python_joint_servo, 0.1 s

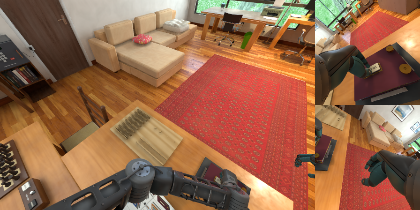R joints 60 62 -59 53 -71 67 115, 601 -542 226, 0 -1 -100, 71 70 -1, 33, tips 15 23 124, 24 71 125, 6 71 125, -10 40 66. L joints 55 -18 -93 60 20 -70 78, 457 -254 85, 1 2 -100, -97 23 0, 0, tips 15 -37 124, 16 -60 125, 6 -44 67, -10 -41 59. Torso joints 456. Base. Camera 233 28 818, 62 24 -75, 36 -93 0
right.servo_j([1.051, 1.081, -1.022, 0.930, -1.239, 1.165, 2.014])
right.gripper.move(0.033)
right.move_thumb(0.015, 0.023, 0.124)
right.move_index(0.024, 0.071, 0.125)
right.move_middle(0.006, 0.071, 0.125)
right.move_ring(-0.010, 0.040, 0.066)
left.servo_j([0.953, -0.318, -1.631, 1.040, 0.344, -1.228, 1.360])
left.gripper.move(0.000)
left.move_thumb(0.015, -0.037, 0.124)
left.move_index(0.016, -0.060, 0.125)
left.move_middle(0.006, -0.044, 0.067)
left.move_ring(-0.010, -0.041, 0.059)
torso.move(0.456)
base.move(0.000, 0.000, 0.000)

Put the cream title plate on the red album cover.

left.servo_j([0.950, -0.319, -1.632, 1.036, 0.343, -1.224, 1.360])
left.move_thumb(0.016, -0.042, 0.123)
left.move_index(0.017, -0.054, 0.124)
left.move_ring(-0.010, -0.041, 0.060)
